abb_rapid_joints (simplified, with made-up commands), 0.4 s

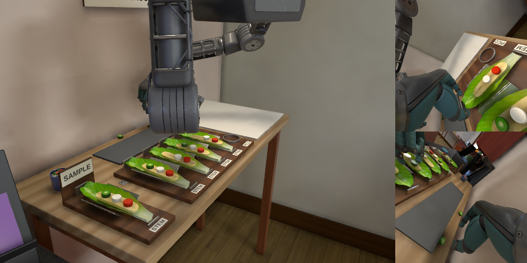R joints 35 35 -60 82 81 -54 -76, 496 -103 99, 18 3 -98, -14 99 1, 20, tips 15 22 124, 15 72 125, 6 43 74, -10 40 66. L joints -17 16 -49 116 2 -52 -39, 254 -57 96, 34 5 -94, -15 99 0, 21, tips 15 -22 125, 15 -72 126, 6 -43 74, -10 -40 66. Torso joints 583. Base. Camera -430 745 479, 57 -73 -37, -78 -62 2
T_ROB_R: MoveAbsJ [35.0,34.7,-59.7,82.3,81.4,-53.8,-76.1], v10, fine, tool0;
T_ROB_R: g_MoveTo 20.5;
T_ROB_R: Set_thumb [14.9,22.1,124.1];
T_ROB_R: Set_index [15.4,71.9,125.4];
T_ROB_R: Set_middle [6.2,43.3,74.5];
T_ROB_R: Set_ring [-9.9,40.3,66.4];
T_ROB_L: MoveAbsJ [-17.0,15.7,-49.4,116.0,2.2,-52.1,-38.9], v10, fine, tool0;
T_ROB_L: g_MoveTo 21.1;
T_ROB_L: Set_thumb [14.7,-21.7,124.6];
T_ROB_L: Set_index [15.0,-72.4,125.8];
T_ROB_L: Set_middle [5.9,-43.3,73.8];
T_ROB_L: Set_ring [-9.9,-40.2,65.9];
Set_torso [582.7];
Set_base [0.0,0.0,0.0];

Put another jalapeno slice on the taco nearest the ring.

T_ROB_R: MoveAbsJ [35.1,34.7,-59.6,82.3,81.4,-53.9,-76.0], v10, fine, tool0;
T_ROB_R: g_MoveTo 20.3;
T_ROB_R: Set_thumb [14.4,21.7,124.3];
T_ROB_R: Set_index [15.4,71.8,125.3];
T_ROB_R: Set_middle [6.2,43.4,74.7];
T_ROB_R: Set_ring [-9.9,40.3,66.5];
T_ROB_L: MoveAbsJ [-6.0,18.2,-43.7,110.9,17.5,-53.2,-44.2], v300, fine, tool0;
T_ROB_L: g_MoveTo 20.6;
T_ROB_L: Set_thumb [14.8,-21.5,124.6];
T_ROB_L: Set_index [15.0,-72.8,125.8];
T_ROB_L: Set_middle [5.7,-43.5,74.2];
T_ROB_L: Set_ring [-9.9,-40.2,65.8];
Set_base [0.1,0.1,0.0];
